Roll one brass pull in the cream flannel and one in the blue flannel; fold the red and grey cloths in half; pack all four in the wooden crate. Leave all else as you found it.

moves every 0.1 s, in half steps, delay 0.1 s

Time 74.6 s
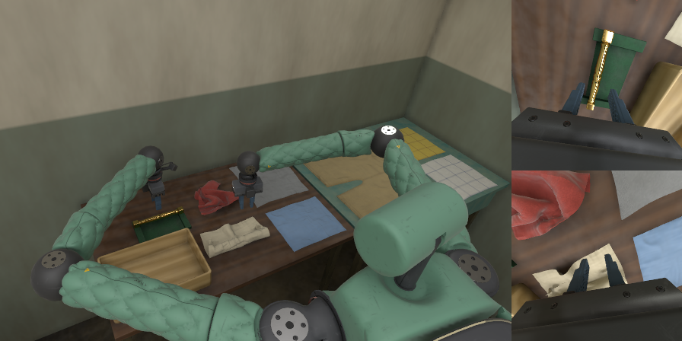C538 R508752507501600500594499533030e631669512 L422746497500600500548500412044e399686372

R502498500500498500500
hold
hold
hold
hold
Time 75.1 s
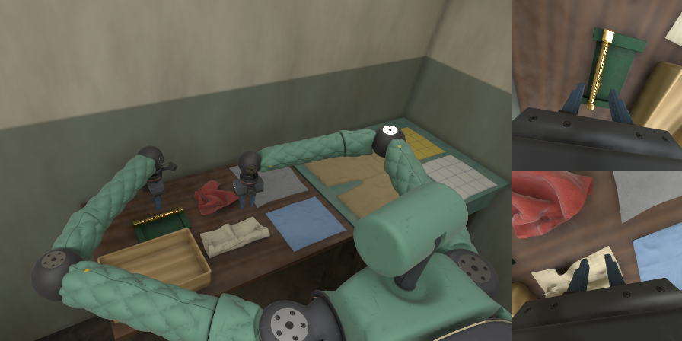C538 R508752507500600500594500535030e632669512 L421746497500600500548500413044e399686372

hold
R503496497
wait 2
R502496500
hold
R503496497500508500497 L516496496500500500497
R505498495500522500497 L537496493500500500497
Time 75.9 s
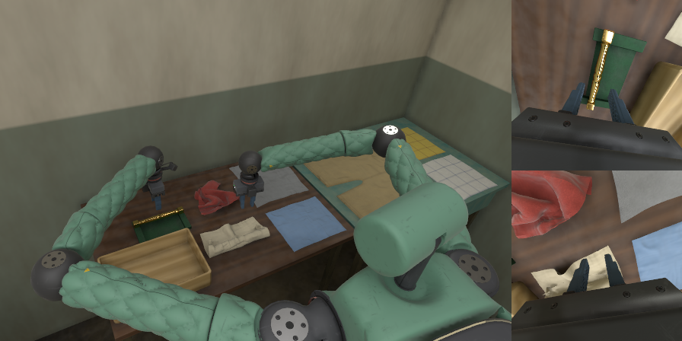C538 R508752507500600500594500535030e632669512 L422746497500600500548500412044e399686372

R506498492500532500500 L553496489
R506498492500536500500 L557496488
R506498492500536500500 L555496489
R504500493500536502500 L557496488
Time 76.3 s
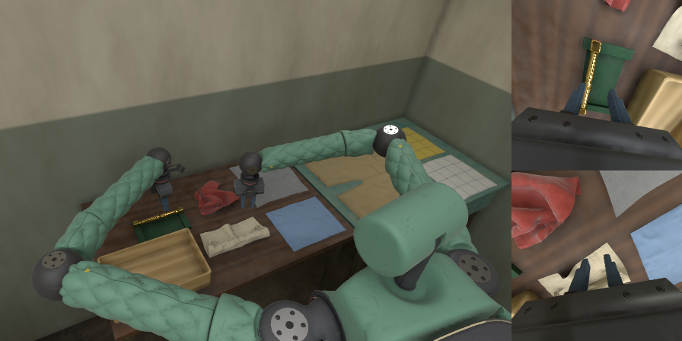C538 R509752506500600500599500516027e633669512 L430746495500600500548500413041e399686372

R505500495500536502500 L554496487500500500496e505498519
R507502494500536500500 L552496487
R507502494500536500500 L550494488
R504502493500536500500 L550498486
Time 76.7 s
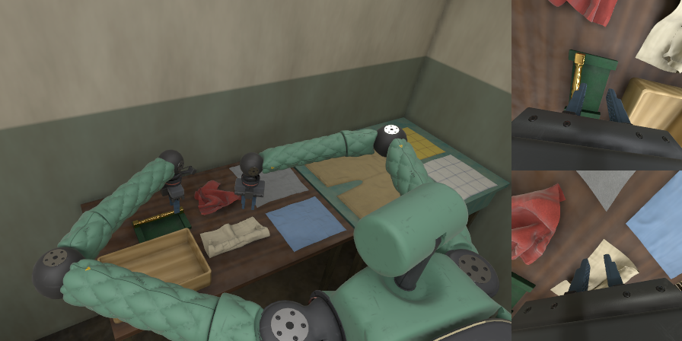C538 R509753505500600500600500490027e633669512 L441746493500600500548500413037e399685373

R505502495500536500500e487500499 L548498484500500500497
R505502495500536500500 L546498485
R505502495500536500500 L546498485
R504506493500536500500 L546500485
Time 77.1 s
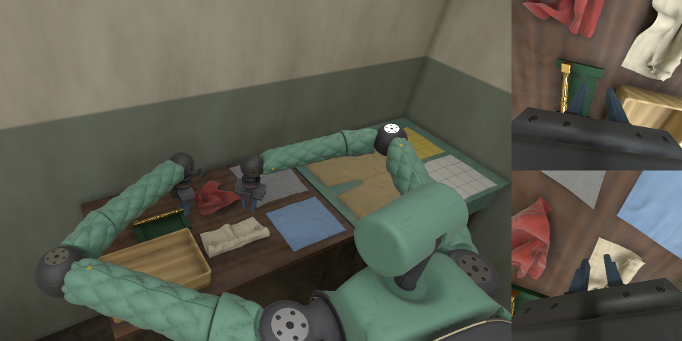C538 R510754504500600500594500465027e633667512 L450746490500600500549500413034e399686374

R505506495500536500500 L544506485498500500497
R505506495500536500500 L545512483
R505506495500536502500 L545516481
R505508495500536502500 L545520481
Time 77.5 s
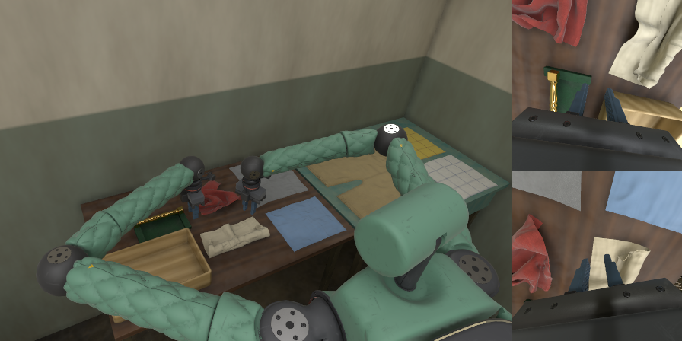C538 R511756503500600500580500439027e633668512 L460749486499600499548500413031e400687376

R505508495500536500500 L541524482502500500496
R503508495500536500500 L539530482e506516515
R503508495500536500500 L531530484e506514515
R503508497500536500500 L526530487e506512517
